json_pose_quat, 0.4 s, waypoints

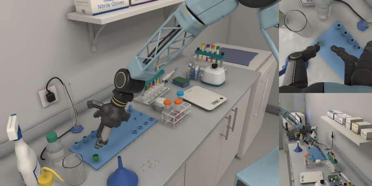R 588 513 998, 23 45 -87, 90 -44 1, 34, tips 0 -30 176, 30 125 157, 0 27 178, -30 125 157. Base. Camera -106 710 1592, 76 -43 -50, -52 -85 -5
{"arm": {"position": [0.588, 0.513, 0.998], "rotation": [0.134, -0.821, -0.510, -0.222], "gripper": 0.034, "thumb": [0.000, -0.030, 0.176], "index": [0.030, 0.125, 0.157], "middle": [0.000, 0.027, 0.178], "ring": [-0.030, 0.125, 0.157]}, "base": [0.000, 0.000, 0.000]}

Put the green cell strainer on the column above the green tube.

{"arm": {"position": [0.571, 0.540, 0.970], "rotation": [0.141, -0.838, -0.455, -0.266], "index": [0.030, 0.124, 0.157], "middle": [0.000, 0.028, 0.178], "ring": [-0.030, 0.124, 0.157]}}
